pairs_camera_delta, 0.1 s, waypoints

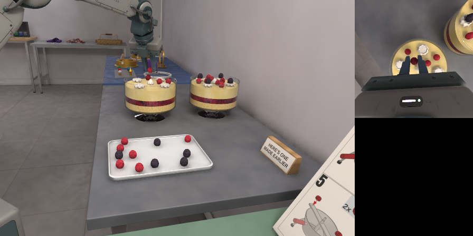R -105 -194 953, 8 68 72, 96 14 -24, 20. Base. Camera 360, 4 -93 -37

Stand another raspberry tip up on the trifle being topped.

position x=-3 y=+24 z=+8 rotation rx=-0.1 ry=+0.2 rz=+0.0 grip=-1 | base forward=+0 left=+0 turn_left=-0.1
